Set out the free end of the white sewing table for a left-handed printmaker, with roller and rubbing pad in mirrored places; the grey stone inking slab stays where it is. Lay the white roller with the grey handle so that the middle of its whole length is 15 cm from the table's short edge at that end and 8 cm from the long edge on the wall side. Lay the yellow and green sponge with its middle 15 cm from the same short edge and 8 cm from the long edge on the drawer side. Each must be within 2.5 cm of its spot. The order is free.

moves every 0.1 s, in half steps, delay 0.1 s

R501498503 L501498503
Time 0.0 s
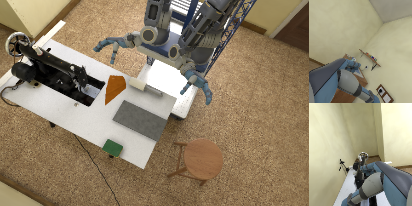C567 R462674375444547432424503564081t513490603i518589604m503590605r489590602e523595445 L553654322469494405405507530081t513510603i518411604m503411605r489410602e579597406

R501494503 L501494503
R501482503e500484500 L501482503e500484500
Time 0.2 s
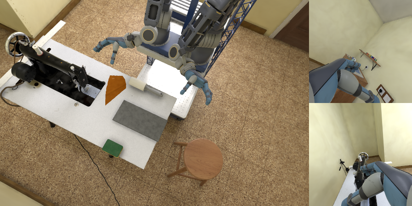C567 R462674375444547432424503564081t513490603i518589604m503590605r489590602e523595445 L553653322469494405405507530081t513510603i518411604m503411605r489410602e579597406

R501468503e499468497 L501468503e500468496
R501456503e501458498 L501456503e501458498
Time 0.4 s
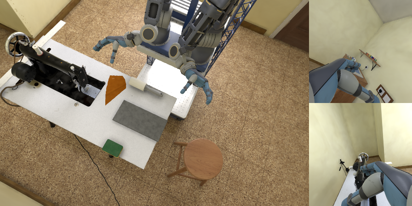C567 R462670375444547432424503564081t513490603i518589604m503590605r489590602e523592445 L553650322469494405405507530081t513510603i518411604m503411605r489410602e579594406

R501448503e501458507 L502448501e501456512
R501446503e503458508 L501446503e500456513
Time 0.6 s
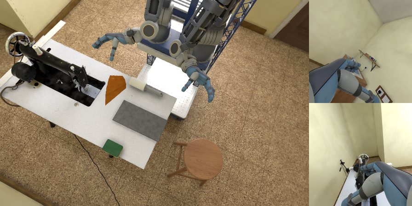C567 R461665375444547432424503565081t513490603i518589604m503590605r489590602e523587446 L553645321469494405405507530081t513510603i518411604m503411605r489410602e579589407

R503454499e501458503 L501454503e500458504
R499458502e499460497 L501458503e501460498
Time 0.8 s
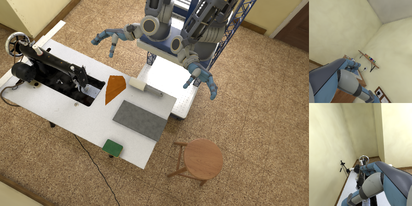C567 R461660375444547432424503565081t513490603i518589604m503590605r489590602e523583446 L553640322469494405405507530081t513510603i518411604m503411605r489410602e579584408

R502458501e499458497 L501458503e499460497
R501456503e500458500 L503456504e499458497
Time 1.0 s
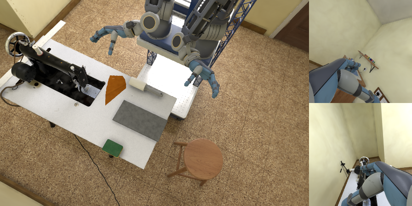C567 R462656375444547432424503564081t513490603i518589604m503590605r489590602e523578446 L553635322469494405405507530081t513510603i518411604m503411605r489410602e579580408

R503456504e499458502 L501456503e500458500
R503456504e499458502 L501456503e500458500
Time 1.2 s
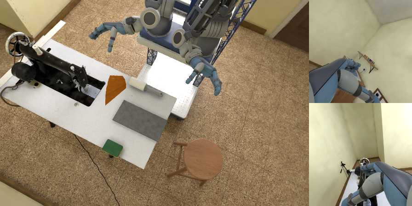C567 R462651375444547432424503564081t513490603i518589604m503590605r489590602e523574446 L553631322469494405405507530081t513510603i518411604m503411605r489410602e579575408

R501458503e501458498 L501458503e499458497
R501466503e498458490 L501464503e499460488
